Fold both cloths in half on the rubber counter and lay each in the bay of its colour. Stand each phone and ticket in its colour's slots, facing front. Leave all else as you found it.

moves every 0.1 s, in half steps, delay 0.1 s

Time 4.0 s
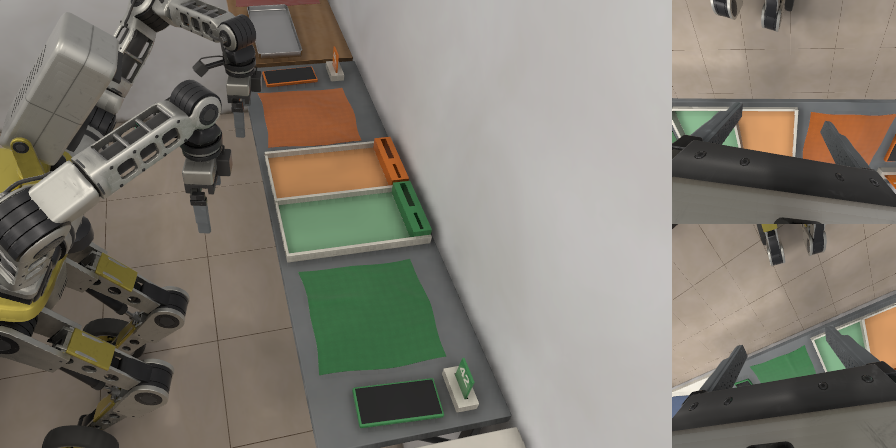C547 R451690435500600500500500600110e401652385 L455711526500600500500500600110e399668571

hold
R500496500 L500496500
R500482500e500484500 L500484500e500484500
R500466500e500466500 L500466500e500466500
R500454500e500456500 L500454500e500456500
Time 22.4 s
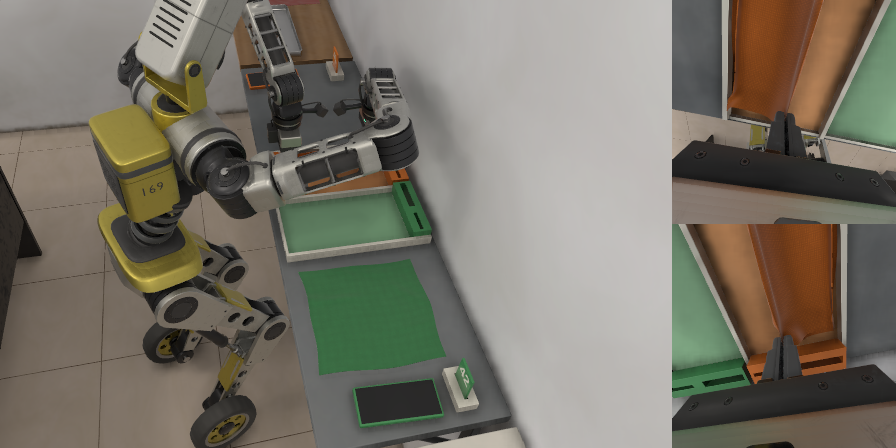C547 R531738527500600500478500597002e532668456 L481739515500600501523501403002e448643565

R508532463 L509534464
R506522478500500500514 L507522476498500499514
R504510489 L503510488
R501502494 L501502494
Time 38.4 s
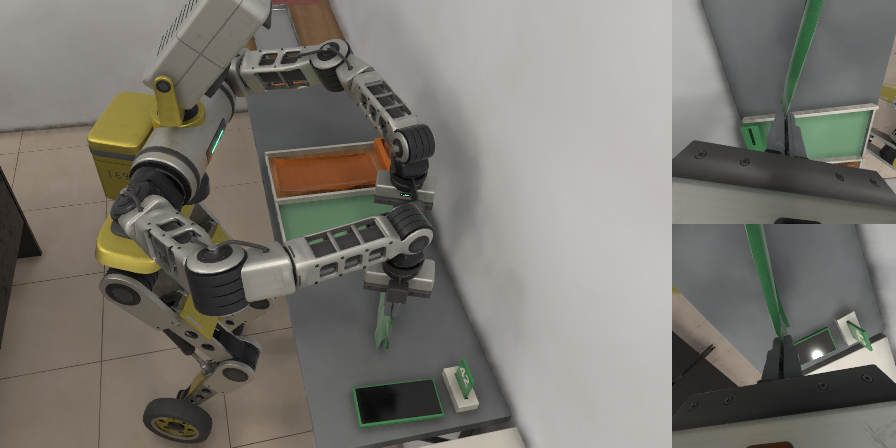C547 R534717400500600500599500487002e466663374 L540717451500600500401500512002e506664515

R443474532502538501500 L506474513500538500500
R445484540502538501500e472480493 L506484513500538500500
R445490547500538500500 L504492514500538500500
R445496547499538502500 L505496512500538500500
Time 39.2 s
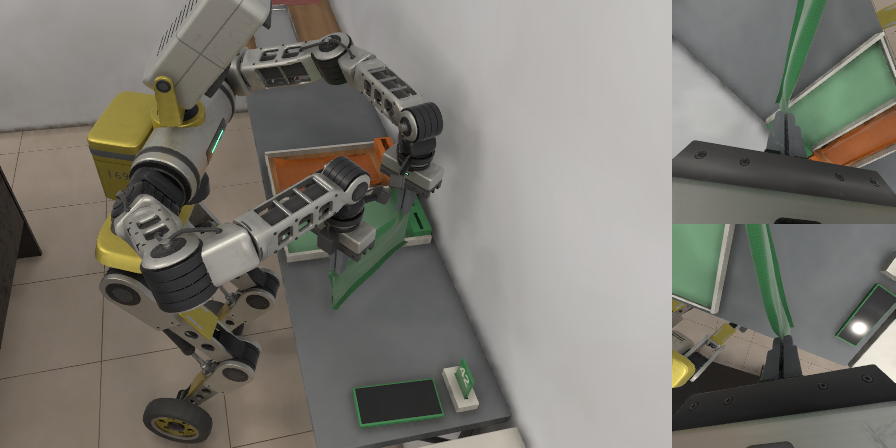C547 R509709419501600500575500433002e455656371 L543709457500600500426500567002e507663519

R471506559500540500500e509472524 L513506505500536500500
R474508561502538501500e514470529 L513508505500538500500
R474510561502538501500e516472532 L510510506500538500500
R475514568500538500500 L508514509500538500500
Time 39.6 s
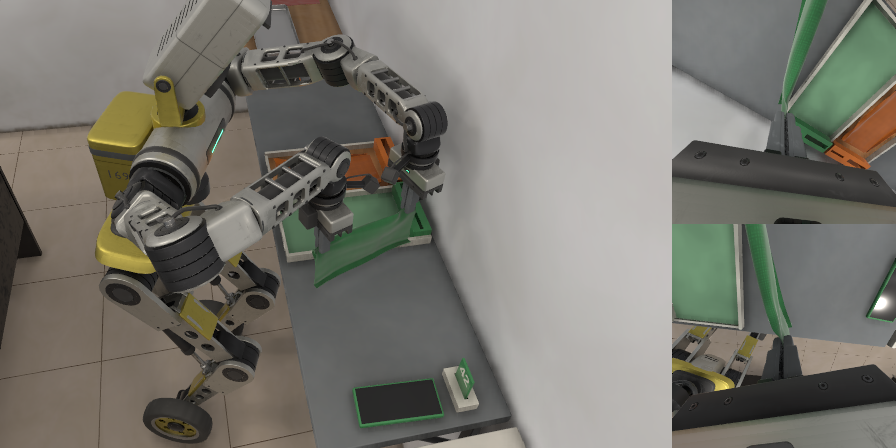C547 R503710430500600500555499417002e457651376 L545710458500600500444500583002e507665519

R476520574500538500500 L504520514500536500500
R478526578502532501500 L499526525500532500500e509502533
R480530574502524501500 L494532538500524500500
R481536572 L489536551500512500500
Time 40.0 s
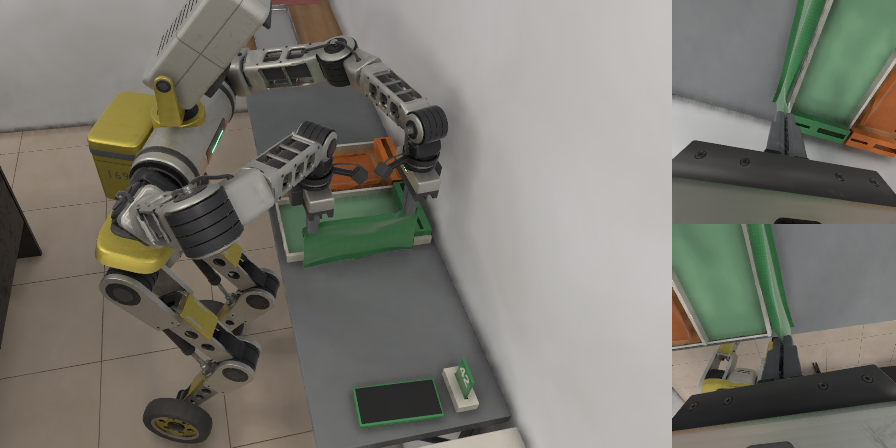C547 R497715447500600500528500404002e463645386 L546715462500600500472500596002e509666523

R483540569500504500500 L486540561
R485542570e540490567 L485542570
R484544572e539492573 L484544572
R485552570 L483552569
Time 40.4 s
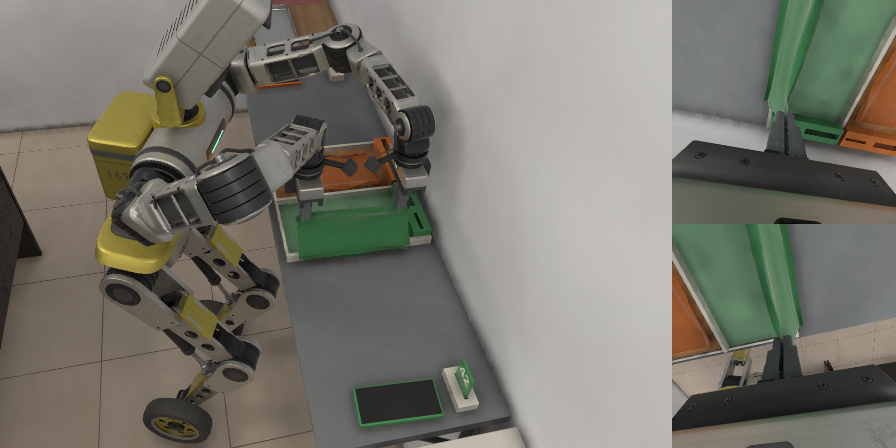C547 R493722461500600499522499403002e471642399 L544722472500600500477500597002e511668539

R486558564 L486560564
R488562558 L487562559
R487560555 L487560555
R489554551 L489554551
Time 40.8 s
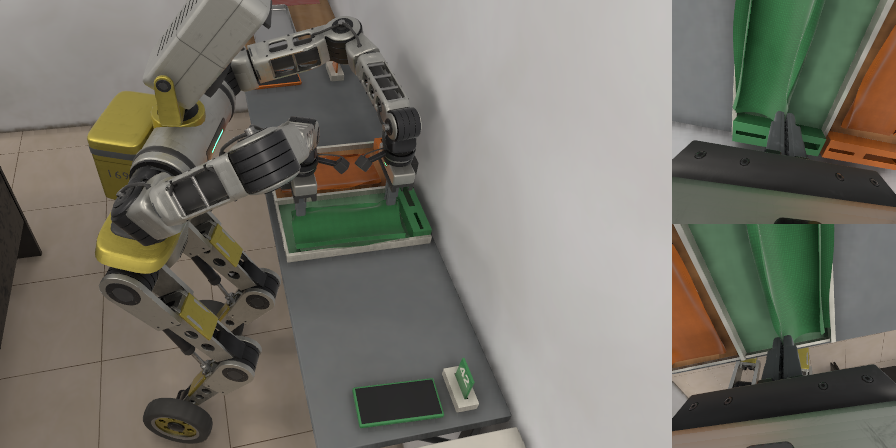C547 R490736477500600499522499403002e480644416 L540735489500600500477500597002e511672554

R489546547 L489544547
R492532537 L491532536
R495520525501500498514 L493520524500502500514
R497508512 L497510512
